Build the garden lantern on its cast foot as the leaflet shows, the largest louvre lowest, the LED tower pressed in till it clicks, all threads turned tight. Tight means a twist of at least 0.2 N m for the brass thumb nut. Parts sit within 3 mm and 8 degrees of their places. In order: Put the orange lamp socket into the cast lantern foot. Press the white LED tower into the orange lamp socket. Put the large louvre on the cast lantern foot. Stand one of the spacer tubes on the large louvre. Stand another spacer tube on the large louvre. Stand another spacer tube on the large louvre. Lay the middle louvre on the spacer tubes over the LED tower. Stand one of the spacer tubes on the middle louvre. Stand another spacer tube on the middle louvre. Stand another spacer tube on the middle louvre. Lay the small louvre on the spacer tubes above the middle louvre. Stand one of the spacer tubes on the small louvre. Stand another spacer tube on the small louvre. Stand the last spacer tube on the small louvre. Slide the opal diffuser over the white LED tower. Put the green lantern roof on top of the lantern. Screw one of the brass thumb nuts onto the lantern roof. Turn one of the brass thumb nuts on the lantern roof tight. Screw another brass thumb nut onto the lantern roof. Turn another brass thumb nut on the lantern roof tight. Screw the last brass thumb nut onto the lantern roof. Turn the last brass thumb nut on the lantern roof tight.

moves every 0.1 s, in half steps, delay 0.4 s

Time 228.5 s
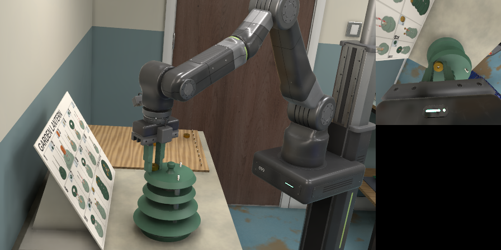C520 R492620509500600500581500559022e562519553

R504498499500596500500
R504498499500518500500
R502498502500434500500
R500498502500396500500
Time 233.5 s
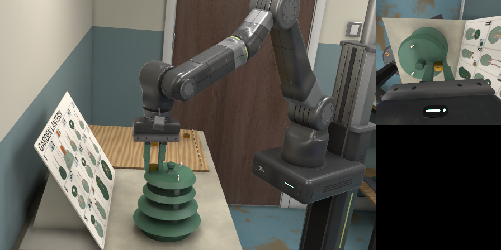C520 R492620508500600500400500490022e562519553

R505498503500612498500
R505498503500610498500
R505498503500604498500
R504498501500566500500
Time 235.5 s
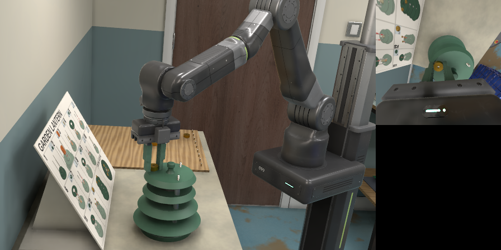C520 R492620509500600500590500543022e562519553

hold
R505498503500500498510
hold
hold
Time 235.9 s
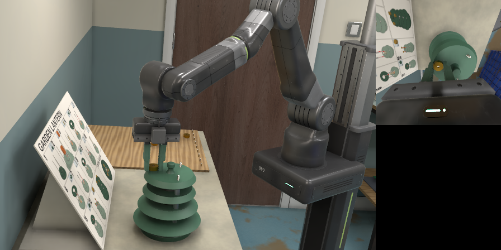C520 R492620508499600500597501522023e562519553

hold
hold
hold
R500470500
R501446506
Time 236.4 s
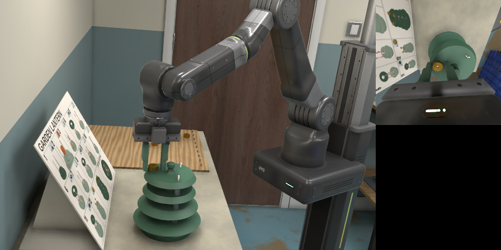C520 R493620509500600500597500522033e562519553

R499450535500494502500
R498474567500486500500
R497498598500478500500
R496514618500474500503
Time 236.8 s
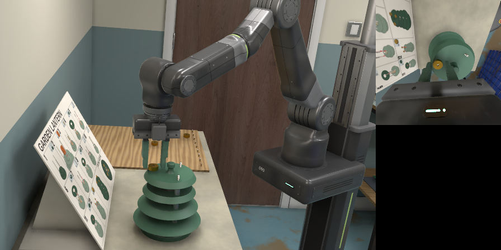C520 R492616509500600500597500522033e563519554

R495524626500472500500
R495528626500472500500
R497532624500472500500
R497534624502472500500
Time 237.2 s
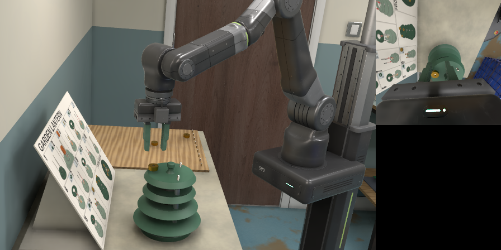C520 R492613525500600500594500534033e565513562

R497536624502472500500
R497538622500472500503
R497538622500472500500
R497538622502472502500
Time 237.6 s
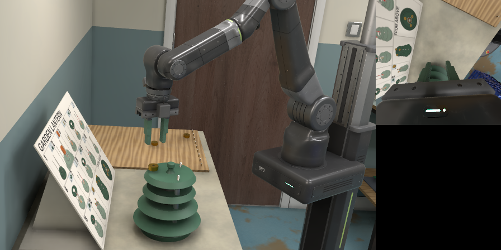C520 R490619552500600499585500553036e564509574

R497540622502472502500
R499540622502472500500
R497538622502472500500
R497540622500472500500
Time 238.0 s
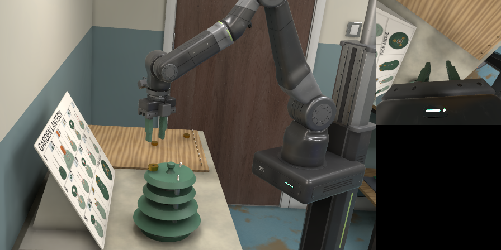C520 R489628579500600499571500570039e560508584

R496540620500472500500
R496540620502472502500
R498540618502472502500
R497540610500474502500
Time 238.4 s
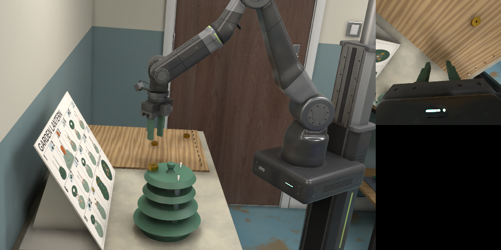C520 R488638609500600499553500585039e551512598

R498538581500480500500
R501532548502488500500
R501518520502494502500
hold
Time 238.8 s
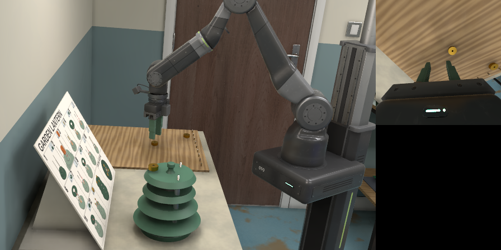C520 R487646631500600499536501593039e545517608

R502498500
hold
hold
hold
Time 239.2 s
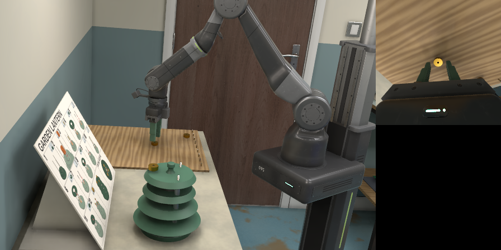C520 R486652641500600499528501596039e540522616

R502498498
R503498495
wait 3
R502512500
R502526500
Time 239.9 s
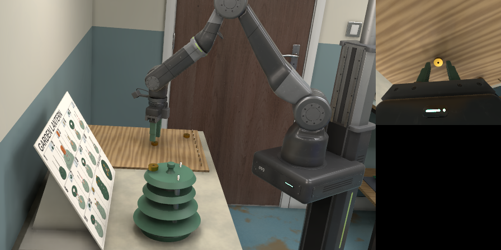C520 R486652641500600500529500596039e540522615

R500530500
R502524500
R502512500
hold
hold
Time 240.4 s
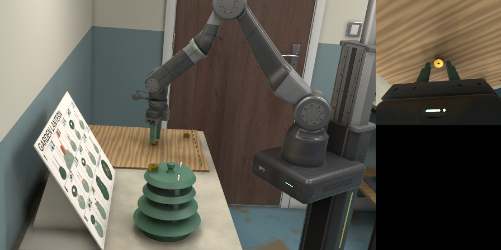C520 R486655640500600500529500596039e538523616

R502498500500500500475
hold
hold
hold
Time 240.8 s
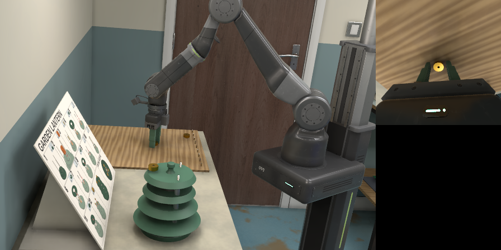C520 R486658641500600500529500596039e536526616

hold
hold
R504478487500486500500
R508458472500472500500
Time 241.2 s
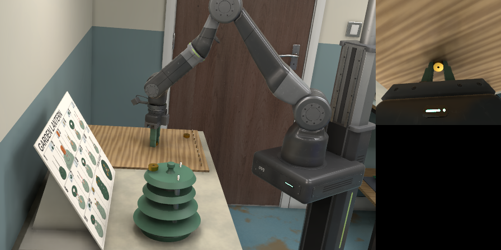C520 R486658641500600500529500596023e536526616

R513454451500452500500
R516462433500436500500
R516466423500428500500
R516466423500426500500
R516468423500426500500
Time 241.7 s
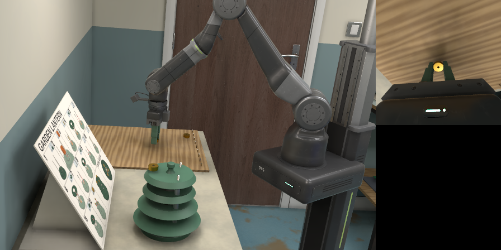C520 R487653637500600500514500599023e539523614

R516468423500428500500
R516466423500428500500
R516466423498426500500
R516466423498426500500
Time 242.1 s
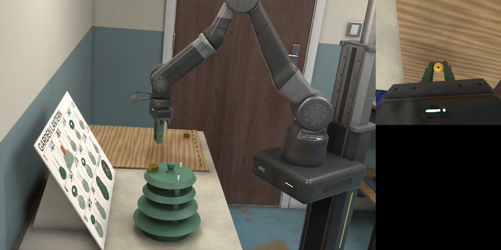C520 R490646620500600500461500592023e546516605

R516466423500428500500
R518468422500428500500
R516468423500426500500
R516468423500426500500
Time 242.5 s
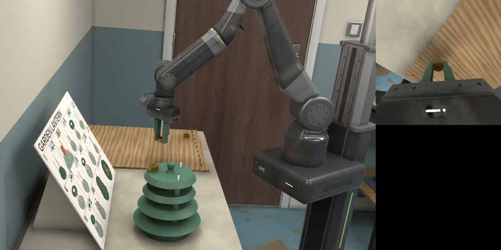C520 R493639603500600500418500557023e553511596

R516466423500428498500
R516468423498428498500
R516468423498426500500
R516468423498426500500
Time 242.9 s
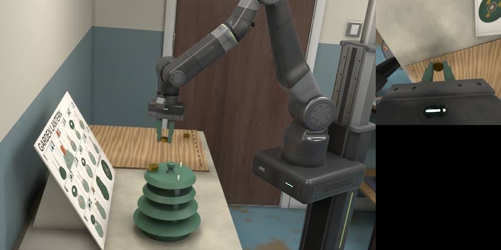C520 R496632586500600501400500505023e560507589

R516470423500428500500
R516470423500428500500
R516470423498426500500
R518472422498426500500
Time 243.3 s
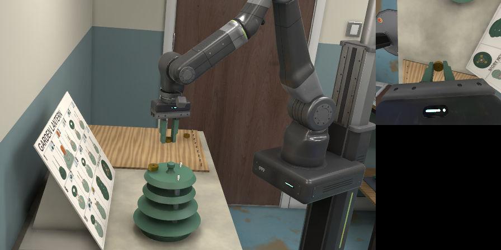C520 R500624567500600500416500446023e568504581

R516472421500428500500
R516474421500428500500
R516476421500426498500
R518478420498426498500
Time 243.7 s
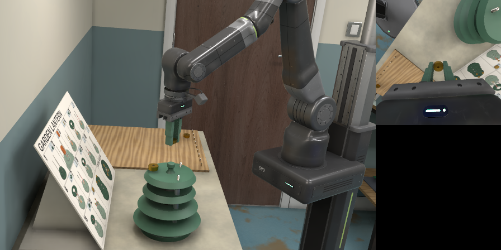C520 R503619552500600500451500413023e572504577

R518482420498428500500
R517488425498432500500
R514498433500438500500
R509514456500458500500
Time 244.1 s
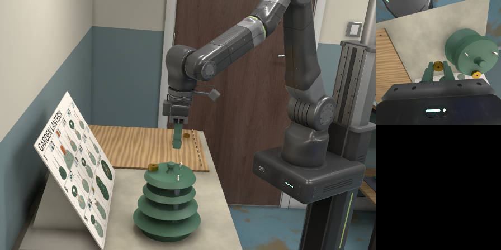C520 R506614534500600501505501400023e575504571

R505526479498478500500
R501520496
R502506502500498500500
hold
